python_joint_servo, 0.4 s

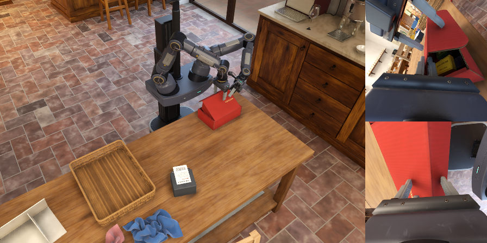R joints -43 38 -11 89 -11 66 -51, 429 27 893, -1 0 -100, -100 -1 1, 76. L joints 66 59 68 118 16 22 10, 457 88 876, 34 -92 -21, -51 0 -86, 7. Torso joints 397. Base. Camera 1478 -1025 2112, -58 41 -71, 58 81 0
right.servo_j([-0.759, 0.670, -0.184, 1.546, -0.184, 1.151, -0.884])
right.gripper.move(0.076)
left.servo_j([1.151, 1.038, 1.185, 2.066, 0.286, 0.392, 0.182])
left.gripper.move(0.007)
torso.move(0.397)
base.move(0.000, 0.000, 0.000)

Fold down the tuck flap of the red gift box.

right.servo_j([-0.713, 0.736, -0.185, 1.498, -0.191, 1.110, -0.914])
right.gripper.move(0.075)
left.servo_j([1.174, 1.083, 1.193, 2.069, 0.258, 0.398, 0.130])
left.gripper.move(0.001)
